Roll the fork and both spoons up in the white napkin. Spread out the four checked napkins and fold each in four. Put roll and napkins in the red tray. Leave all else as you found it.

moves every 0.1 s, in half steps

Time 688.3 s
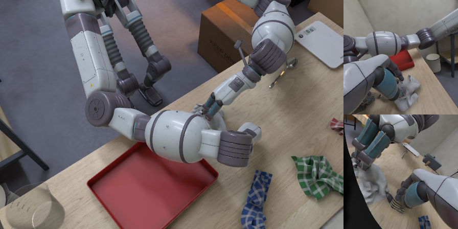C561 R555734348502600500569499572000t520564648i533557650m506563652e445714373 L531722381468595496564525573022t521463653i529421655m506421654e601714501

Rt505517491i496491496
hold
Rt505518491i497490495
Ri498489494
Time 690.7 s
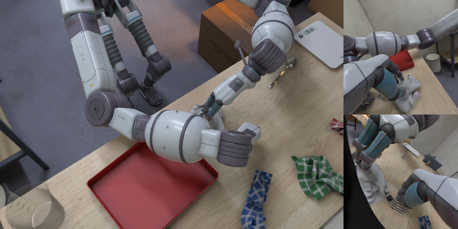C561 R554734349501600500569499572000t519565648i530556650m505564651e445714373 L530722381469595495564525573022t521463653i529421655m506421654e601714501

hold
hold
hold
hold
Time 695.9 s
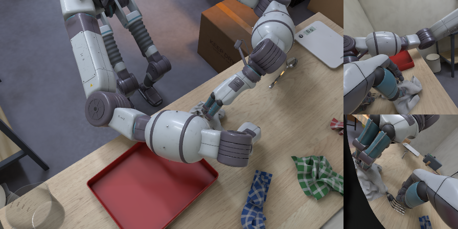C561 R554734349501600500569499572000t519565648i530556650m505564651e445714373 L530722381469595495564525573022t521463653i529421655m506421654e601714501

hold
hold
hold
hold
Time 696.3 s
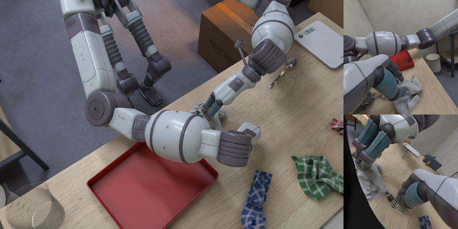C561 R554734349501600500569499572000t519565648i530556650m505564651e445714373 L530722381469595495564525573022t521463653i529421655m506421654e601714501

hold
hold
hold
hold
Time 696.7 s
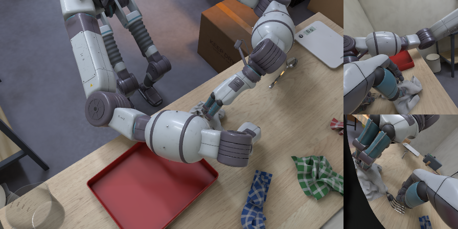C561 R554734349501600500569499572000t519565648i530556650m505564651e445714373 L530722381469595495564525573022t521463653i529421655m506421654e601714501

hold
hold
hold
hold
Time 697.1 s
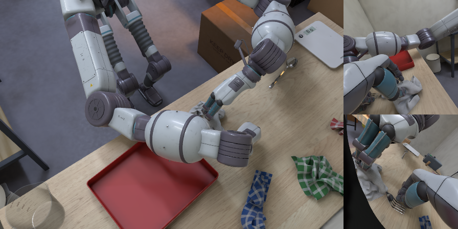C561 R554734349501600500569499572000t519565648i530556650m505564651e445714373 L530722381469595495564525573022t521463653i529421655m506421654e601714501

hold
hold
hold
hold
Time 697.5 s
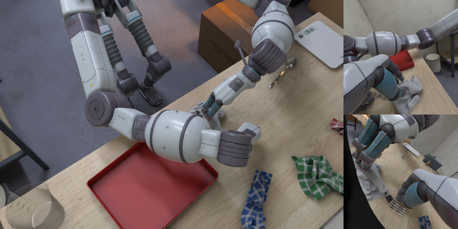C561 R554734349501600500569499572000t519565648i530556650m505564651e445714373 L530722381469595495564525573022t521463653i529421655m506421654e601714501

hold
hold
hold
hold
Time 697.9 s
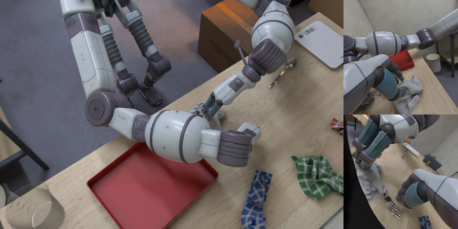C561 R554734349501600500569499572000t519565648i530556650m505564651e445714373 L530722381469595495564525573022t521463653i529421655m506421654e601714501

R501552492
R501544492
R501534492
R501524492
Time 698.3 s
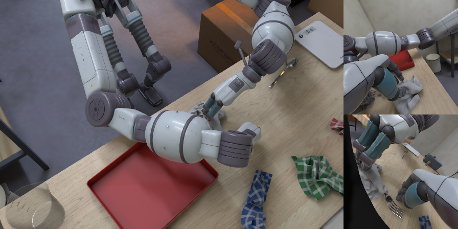C561 R554734349501600500569499572000t519565648i530557650m505564651e445714373 L531722380468595496564525573022t521463653i529421655m506421654e601714501

R501518494t506517492i499489495
R501512494
R501510494
R500508496i497489495
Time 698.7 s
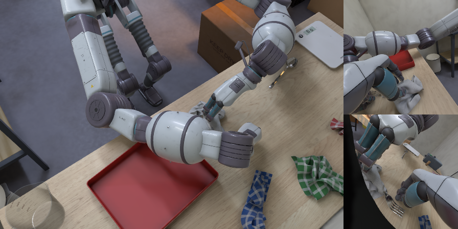C561 R554734348500600500569500572000t520566648i533557651m506565652e446714373 L531723380468595496564525573022t521463653i529421655m506421654e601714501

R500506496t505516491
Rt503514492i496491496m500491497
Rt501508495i495497498m500494498
Rt500502498i496501500m500496499
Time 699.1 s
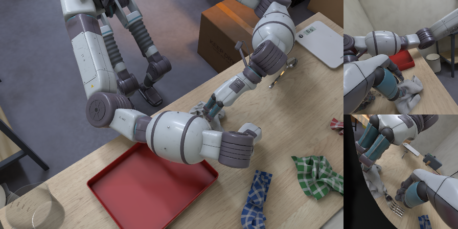C561 R554734348500600500569500572000t520565647i532557651m505564652e446714373 L531723380468595496564524573022t521463653i529421655m506421654e601714501

Rt500496501i499503502m500499501
Rt499489503i501507503m499501502
R500502498498502502500t499488503i501507504m499502503
R502490498496504504500t498488503i502508504
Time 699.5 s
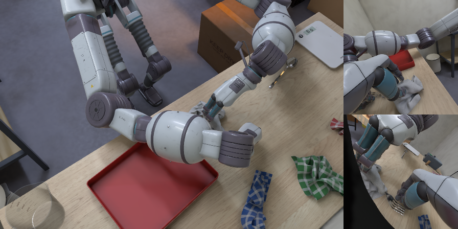C561 R554733348499600499570501571000t519563647i532558653m504563653e446713373 L531723380468595496564524573022t521463653i529421655m506421654e601714501

R504474498493508507500t498489503m500503503
R508460501493512509500t498489502i503508502m499504502
R508458503491514509500t497489502m499505503
R506464501489516511500i503509502
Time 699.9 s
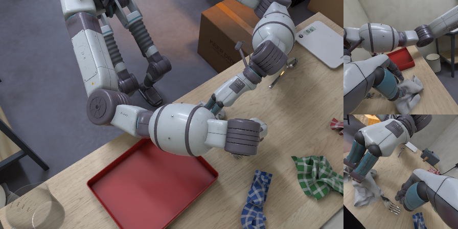C561 R555726348493600494576509565000t519561647i533557653m504561653e447708372 L531723380468595496564524573022t521463653i529421655m506421654e601714501

R506476499489518511500t496490502i504510503
R506488497491518511500
R507496495491520513500m498506503
R507498493491522515500
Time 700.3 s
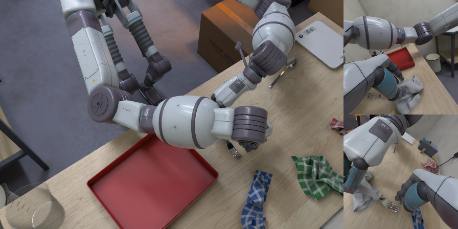C561 R556723346482598489583521552000t519560646i533557653m504562653e449704371 L531723380468595496564524573022t521463653i529421655m506421654e601714501

R507498493491524515500
R507500493492526517500m499505503
R507498491492528517500t501500501i500503501m501499500
R509498491492530517500t504515496i498493497m502494497
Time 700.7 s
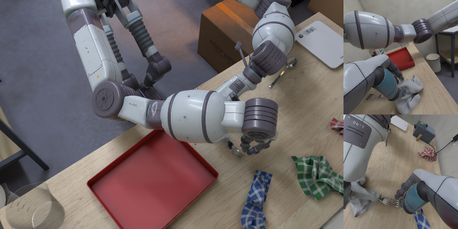C561 R557722345467594489588534534000t516553648i535562655m503567656e454699372 L531723380468595496564524573022t521463653i529421655m506421654e601714501

R507500491493530515500t506527490i497485492m502489494
R507500491493530513500t505525489i497487492m502490494e518476504
R505500488495530514500t503516493i499496497m502493496
R503502488497530512500t501507497i499502500m502496498
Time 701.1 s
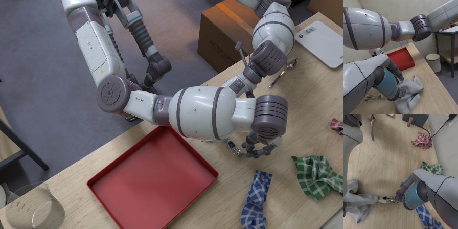C561 R558722343456589494589545513000t519565646i534554651m503564654e458694373 L531723380468595496564524573022t521463653i529421655m506421654e601714501

R503502490497530508500t499497501i500506503m502498499
R503502492498530504500t498490503i499509504m501500500
R503500492500532502500t498487504i500509504m501501501
R501500492500534502500
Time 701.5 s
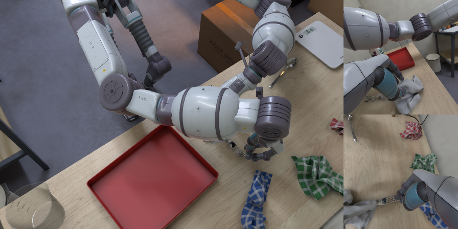C561 R558722341453588505587548492000t519563646i533560654m504565655e460693374 L531723380468595496564524573022t521463653i529421655m506421654e601714501

R501502492500534502500t497488504i502507502
R501504492500536502500t497489503
R501502492500538500500i503507502
R501502492500538500500t496489502
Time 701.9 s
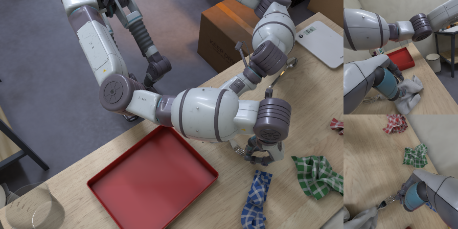C561 R558723340455587518582549469000t519561646i534559654m504565655e460694374 L531723380468595496564524573022t521463653i529421655m506421654e601714501

R499502492500538502500e494498497
R499502494500536502500e492498497
R499502494500534502500t497490503
R500504496500532502500
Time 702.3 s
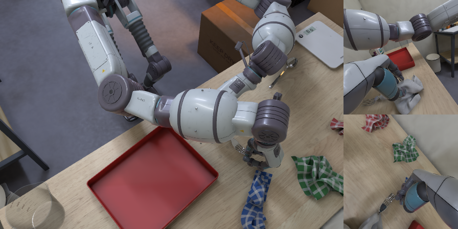C561 R558723339460587529570550449000t518559646i534559654m504565655e459694374 L531723380468595496564524573022t521463653i529421655m506421654e601714501

R500504496500530500500
R500502496500528500500
R498502496500524500500t500508497i500497499m500496498
R500500498500518500500t503521493i498489495m501492496
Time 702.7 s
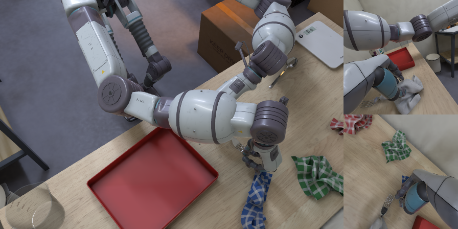C561 R558724339466587537559550436000t516555647i534560654m504565655e459695374 L531723380468595496564524573022t521463653i529421655m506421654e601714501

R498500498500512500500t504527488i497485492m501490494
R500500500t503518493i498493496m502492496
Rt501509496i499503500m502494497
Rt500502499i500508502m502496498
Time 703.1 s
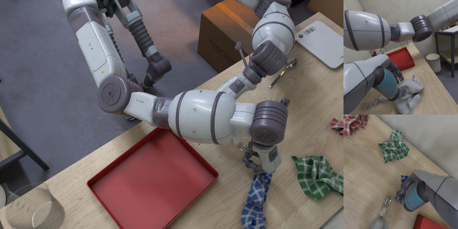C561 R558724339468587538556550434000t517561646i533554651m504567655e459695374 L531723380468595496564524573022t521463653i529421655m506421654e601714501

Rt499494502i500511504m501498499
R496494498t499491502i501511504m500499499
R490486495498500500500t499479504i503519505m499510501 L500500500500500502500
R483474490496500498500t497466503i501528503m500523501 L498500500502498504500
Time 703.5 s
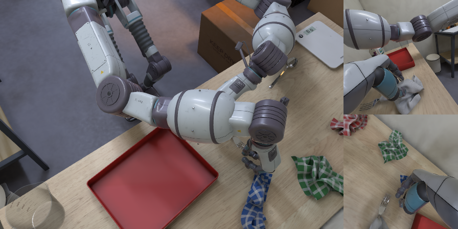C561 R557722338468587537557549434006t516546650i535571656m503572656e458695373 L531723380467594496563525573022t521463653i529421655m506421654e601714501

R477468488494500495500t500467502i500525501m500527501 L496500500502498504500
R469462483493500493500t502478501i499520500m502518499 L496500500501498506500
R463460482493500493500t504490501i498511499m502510499e456488480 L496500500501498506500
R460458480493500493500t503497501i497505498m501504499 L498500500503498506500
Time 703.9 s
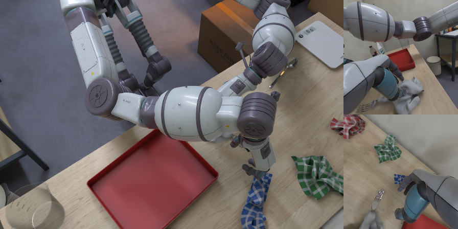C561 R551714335472590532559543431057t518518651i533596656m505596655e450693370 L530723380464593497561527575022t521463653i529421655m506421654e600716501

R458460480493498493500t502500501 L496500500
R456466480493498493500 L496500500502500504500
R454470478491500491500t501501501m501500500 L496500502
R448476477491500491500t501501501i499500500
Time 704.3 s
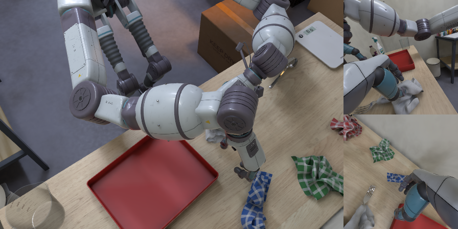C561 R541707330477594525562534429058t519519652i531597655m505597655e440692366 L529723380461592497560527575022t521463653i529421655m506421654e600717501

R440480478491498491500t501501501 L498500502
R432480478491498491500t501500500m500499500 L498498504
R422482477489496489500t501500500e405512487 L498498504
R412484476487496487500t501500500e395510488 L498498504
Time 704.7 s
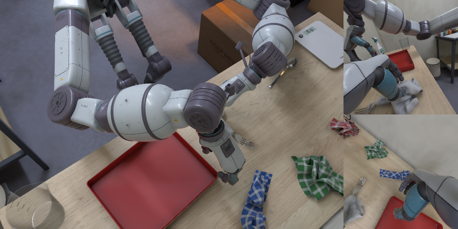C561 R527703325484597517566523428057t520519653i530597655m506596655e423695363 L529722380461592497560527575022t521463653i529421655m506421654e600716501

R404484475487496487500 L496500504
R404486477489496487500 L496500504
R406488477489494489500 L498500504
R412488480489494489500
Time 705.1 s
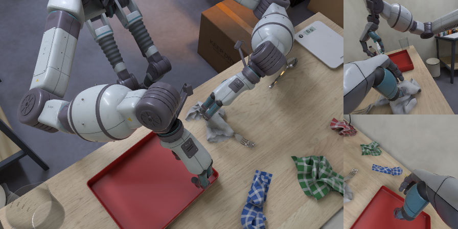C561 R507700320493600506570510429057t521519653i530596655m506596655e400698363 L528722381461592497560527575022t521463653i529421655m506421654e600717502

R419490482491496489500 L498498504
R429494485493496491500
R443496487493496493500
R461498490494498495500e453498510
